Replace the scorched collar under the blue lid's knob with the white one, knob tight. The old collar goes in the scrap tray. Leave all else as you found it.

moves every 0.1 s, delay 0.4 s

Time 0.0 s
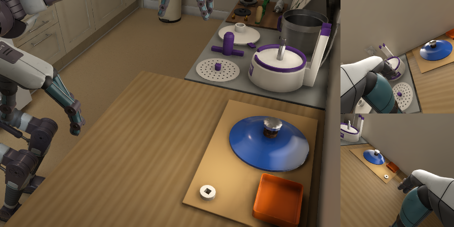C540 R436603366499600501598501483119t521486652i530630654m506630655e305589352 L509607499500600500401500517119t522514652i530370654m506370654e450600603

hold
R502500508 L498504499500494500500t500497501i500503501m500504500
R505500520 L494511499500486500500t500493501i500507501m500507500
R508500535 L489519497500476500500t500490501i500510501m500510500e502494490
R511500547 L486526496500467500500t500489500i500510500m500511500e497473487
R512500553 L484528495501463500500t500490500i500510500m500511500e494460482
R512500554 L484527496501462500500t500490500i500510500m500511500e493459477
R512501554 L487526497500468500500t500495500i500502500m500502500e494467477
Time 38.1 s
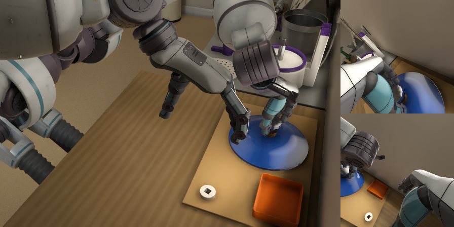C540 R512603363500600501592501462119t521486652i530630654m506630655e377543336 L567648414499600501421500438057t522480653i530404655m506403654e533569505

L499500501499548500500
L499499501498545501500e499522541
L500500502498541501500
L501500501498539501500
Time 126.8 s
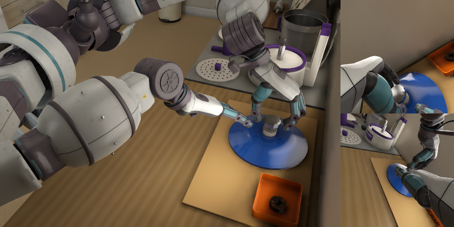C540 R517653405500600500595500530035t573628592i538677620m506690626e404612324 L567647416498600499404499527055t521480653i530404655m506404654e549583539

L501500500501444500500e485497449
L501501501502446500500e479487454
L500498501502451500500e480488461
L500498500501461500500e485493472
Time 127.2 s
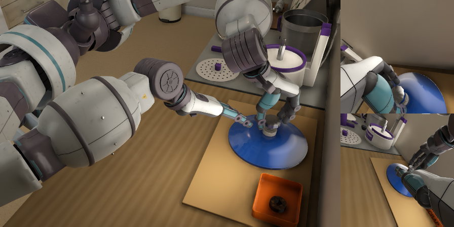C540 R517653404500600500595500530035t573628592i538677620m506690626e404612324 L567648416499600499413499450055t521480653i530404655m506404654e545580517

L501499500501479499500
hold
hold
hold
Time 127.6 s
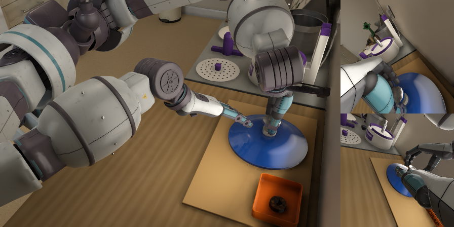C540 R517653404500600500595500530035t573628592i538677620m506690626e404612324 L567647416499600499474499403055t521480653i530404655m506404654e538577499

L498501499t500498500i500503500m500502500
L496502499t500496500i500505500m500505500
Lt500496500i500505500
Lt500496500i500505500m500505500
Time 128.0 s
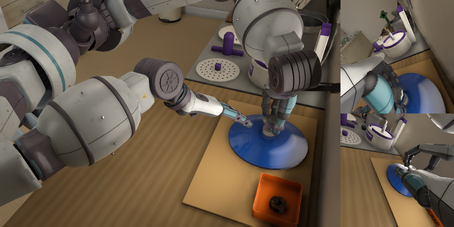C540 R517653405500600500595500530035t573628592i538677620m506690626e404612324 L568647416500600500493500400055t521480653i530404655m506404654e536576495

Lt500496500i500505500m500505500
Li500505500
Lt500502500i500501500m500505500
Lt500496500i500504499m500501500
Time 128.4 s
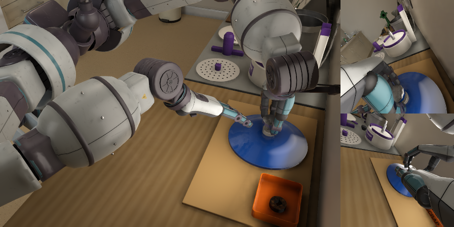C540 R517653404500600500595500530035t573628592i538677620m506690626e404612324 L566648416500600500492500400047t522476653i530409655m506409654e536576495

Lt501485498i500510498m500503499
L500500499t502475495i500516496m500506498
Lt502473493i500518495m500508497
Lt502473493i499520495m501510497
L500500500500501500500
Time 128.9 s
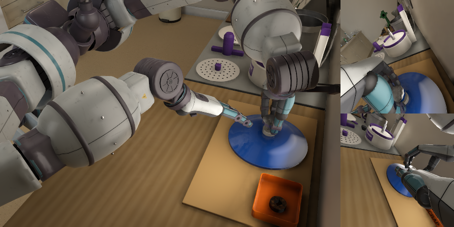C540 R517653405500600500595500530035t573628592i538677620m506690626e404612324 L567648416500600500492500400043t521475653i530412655m506413655e536576495

L500500500500504500500
L500500500500511500500
L500500499500519500500e499491509
L500500499500528500500
L499500499500535500500e501486521
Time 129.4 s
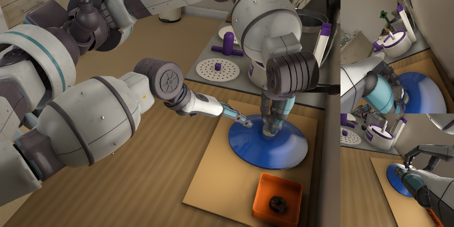C540 R517653404500600500595500530035t573628592i538677620m506690626e404612324 L567648416500600500492500400039t522473653i530413655m506413654e536576495

L499500499500541500500
L499500499500545500500e505487535
L499500499499546500500e514502543
L499500499499546500500
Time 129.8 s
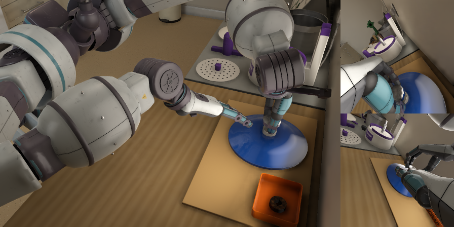C540 R517653405500600500595500530035t573628592i538677620m506690626e404612324 L567648416500600500471500404039t521473653i530413655m506413654e536573498

L499500500499546500500e521521551
L498500500499545500500e525537551
L499500500499543501500e522540548
L499500501499541501500
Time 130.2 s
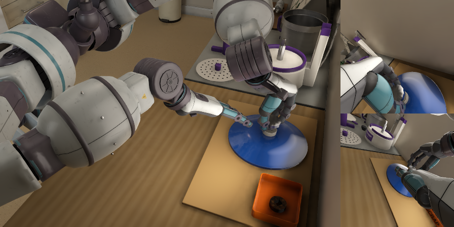C540 R517653404500600500595500530035t573628592i538677620m506690626e404612324 L566648415500600501420500440039t521473653i530413655m506413654e539570513

L499499501499538501500
L499499501499535501500e505516534
L499500501499532501500
L499500501499530501500
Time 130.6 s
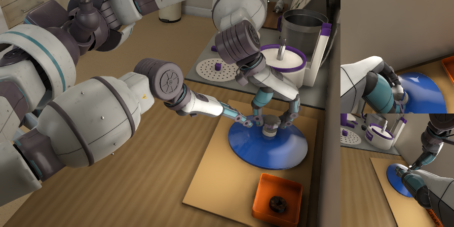C540 R517653405500600500595500530035t573628592i538677620m506690626e403612324 L566648415500600501401500512039t521473653i530413655m506413654e548582533

L500500501499529501500e503516520
L500500501499529501500
L500500501500529501500
L500500501500530501500
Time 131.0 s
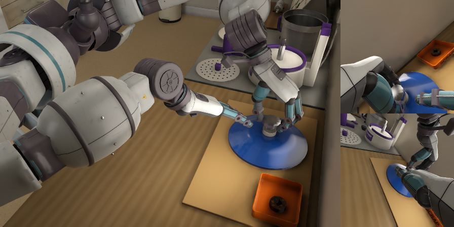C540 R517653404500600500595500530035t573628592i538677620m506690626e403612324 L566648415501600501418500557039t521473653i530413655m506413655e551590547

L500500501500531501500e504520504
L500500501500533502500
L500500501500535501500
L500500502500537501500
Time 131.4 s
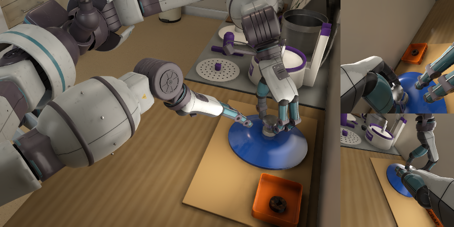C540 R517653404500600500595500530035t573628592i538677620m506690626e403612324 L565648416501600501455500589039t521473653i530413655m506413655e553597554

L500500502501540501500e505522475
L501500501501542501500
L501500501501540500500
L501500501501535500500e501508463
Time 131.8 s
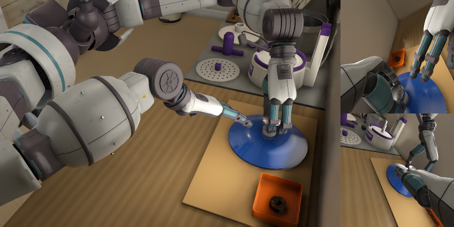C540 R517653404500600500595500530035t573628592i538677620m506690626e403612324 L565648416501600500503500600039t521473653i530413655m506413655e555607553

L500500500501522500500
L500500500
hold
hold
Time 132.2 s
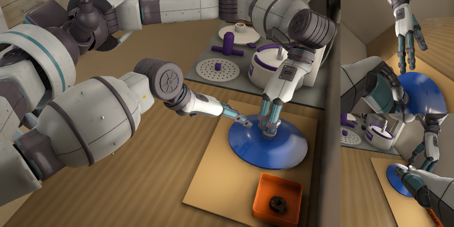C540 R517653404500600500595500530035t573628592i538677620m506690626e404612324 L565648416500600499560500580039t521473653i530413655m506413655e556617540

Lt503479495i499516496m500508497
Lt501492499i500506499m500503499
L502499501500499500500t500501500i500499500m500499500
L503499502500497500500
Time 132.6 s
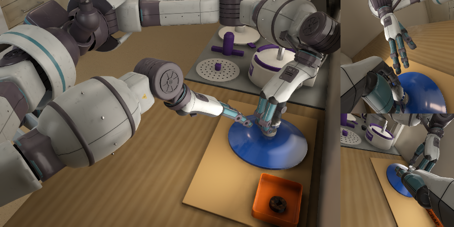C540 R517653405500600500595500530035t573628592i538677620m506690626e404612324 L565648416500600500574500567039t521473653i530413655m506413654e556617534

L503499502500491500500m500499500
L502500501500484500500t500501500i500501500
L501500500500476500500t500503500i500499500m500499500e499491526
L501500500500468500500t500506500i499494499m500494499
L500499500499463499500i499493499m501492499
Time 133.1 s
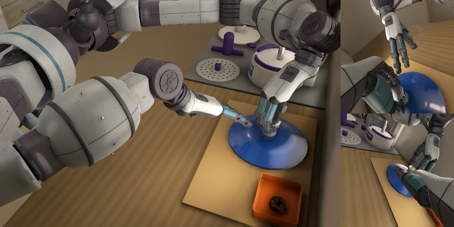C540 R517653404500600500595500530035t573628592i538677620m506690626e404612324 L566648417500600500572500570043t521474653i530410655m506411655e556617535

L500500500499460499500m500494500e495478532
L499499500499460500500i500499500m500498500
L499499499499462500500m500501500e493471519
L499500499499463500500i500502500
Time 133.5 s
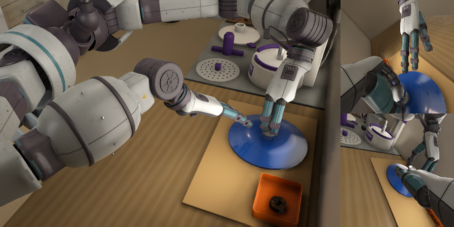C540 R517653404500600500595500530035t573628592i538677620m506690626e404612324 L566648417500600501539499592051t521478653i530406655m505407654e556614544

L500500499499463499500
L500500499499462499500e493470495
L500500498499462499500
L499499498500462499500
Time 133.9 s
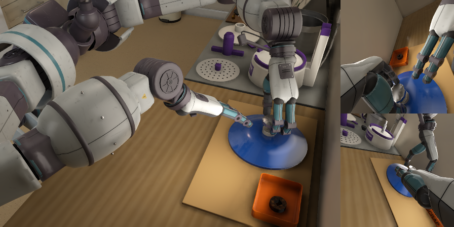C540 R517653405500600500595500530035t573628592i538677620m506690626e404612324 L566648416499600501482499598056t521480653i530403654m506403654e554603554

L500500499500460499500e495478472
L501500499500458499500e494477467
L501500499500455500500e493479457
L500500498501452500500e491480449
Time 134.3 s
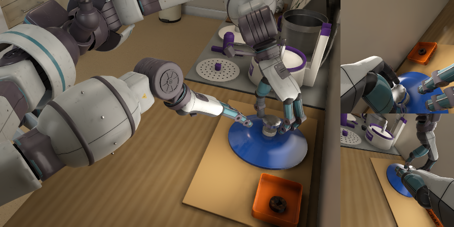C540 R517653405500600500595500530035t573628592i538677620m506690626e404612324 L566648416499600500432499574055t521480653i530404654m506404654e551592552

L501501499501449499500
L501500499502446499500e490492444
L501500500502445500500e489497443
L501500500502445500500
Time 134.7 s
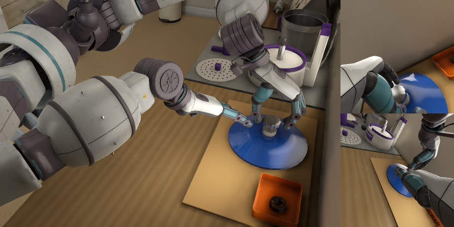C540 R517653405500600500595500530035t573628592i538677620m506690626e404612324 L567648416498600499402499518055t521480653i530404654m506404654e549583539

L500501500502444499500e486500450
L500501500502446500500e479487452
L500499500502451500500e479486461
L500498501501461500500e485492472
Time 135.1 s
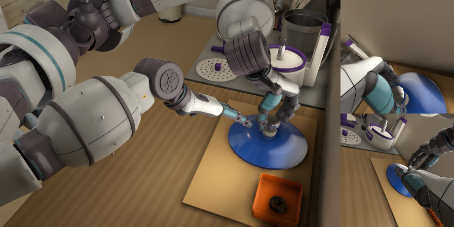C540 R517653404500600500595500530035t573628592i538677620m506690626e404612324 L567648416499600498419498442055t521480653i530404654m506404654e545580517

L501499501501479500500
hold
hold
hold
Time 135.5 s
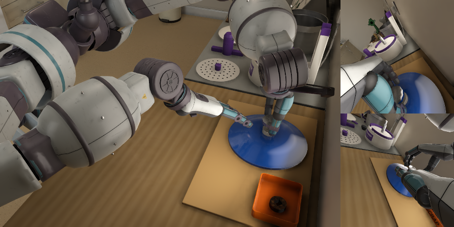C540 R517653404500600500595500530035t573628592i538677620m506690626e404612324 L567648416500600499481499402055t521480653i530404654m506404654e538577498

hold
hold
L500501499
hold
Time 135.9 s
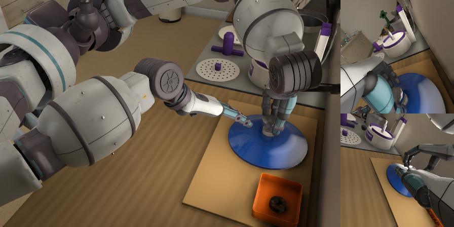C540 R517653405500600500595500530035t573628592i538677620m506690626e404612324 L568648416500600500492500400055t521480653i530404654m506404654e536577495

hold
hold
L498499500t500498500i500502500m500502500
L497499499t500495500i500505500m500504500
L498499499m500504500
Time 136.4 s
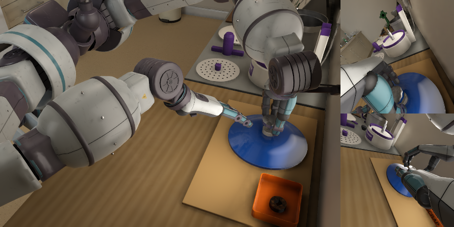C540 R517653404500600500595500530035t573628592i538677620m506690626e404612324 L567648416500600500492500400055t521480653i530404654m506404654e536577494

Lt500496500i500504500m500504500
L500500500t500497500i500504500m500504500
Lt500497500i500504500m500504500
Lt500496500i500499500m500504500
Lt499500500i501500500m500499500
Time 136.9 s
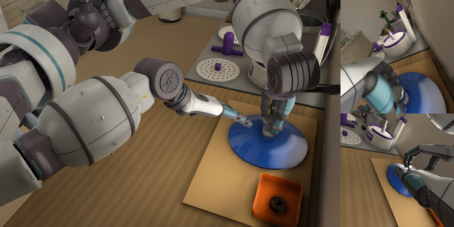C540 R517653404500600500595500530035t573628592i538677620m506690626e404612324 L567647416500600500492500400048t521476653i530408654m506407654e536577494

Lt500491498i500506499m500502499
Lt501480495i500513497m500506498
Lt502473493i499518496m500509497
Lt502475494
L500499500500501500500t502475494i499517496m500509498
L499499500500504500500
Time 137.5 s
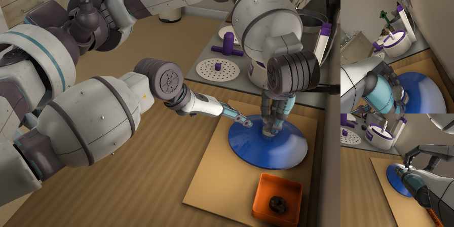C540 R517653404500600500595500530035t573628592i538677620m506690626e404612324 L567647416500600500492500400042t521473653i530411654m506411654e536577494

L499500500500511500500
L500500500500519500500e499490509
L499500500500527499500
L499500499499535499500
L500500499499541500500e504487529
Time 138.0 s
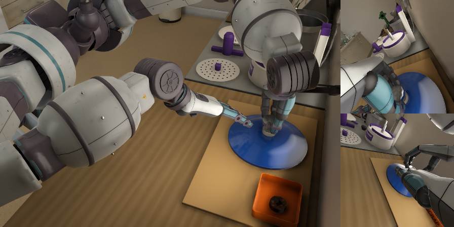C540 R517653404500600500595500530035t573628592i538677620m506690626e404612324 L567648416500600500490500401040t522472653i530412654m505412654e536576495

L499500500500545500500
L499500500500546500500e514503541
L499500500499547500500
L499500500499546500500e520520550
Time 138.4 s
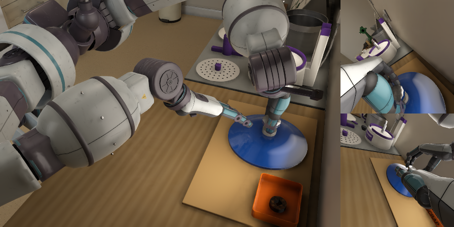C540 R517653404500600500595500530035t573628592i538677620m506690626e404612324 L566648415500600500452500412039t522472653i530412654m505412654e536572501

L499500500499545500500e524535551
L500500500499543500500e522539550
L500500501499541500500
L500500501499538501500
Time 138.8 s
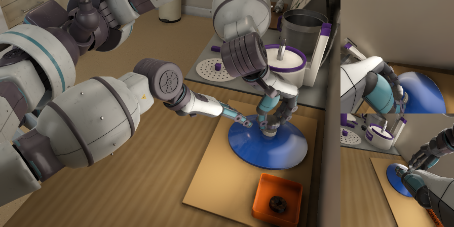C540 R517653404500600500595500530035t573628592i538677620m506690626e403612324 L566648415500600501407500463039t522472653i529412654m505412654e541571518

L500500501499535501500e505516535
L500500501499532501500t500475493i500517496
L500500500499530501500
L501500500499529501500e503516522
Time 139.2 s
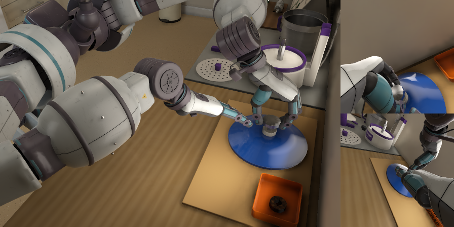C540 R517653405500600500595500530035t573628592i538677620m506690626e403612324 L566648415501600501404500527039t522472653i529412654m505412654e549584537

L501500501499529501500
L501499501499529501500
L501500501499530501500
L501500500500531501500
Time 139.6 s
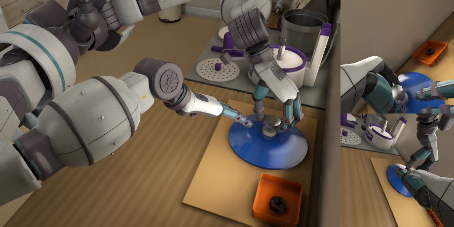C540 R517653404500600500595500530035t573628592i538677620m506690626e403612324 L565648415501600501428499570039t521472653i530412654m505412654e552592549

L501500500500533501500e505522496
L501500500500535502500
L501500500500537502500
L502500500500540501500e505523475
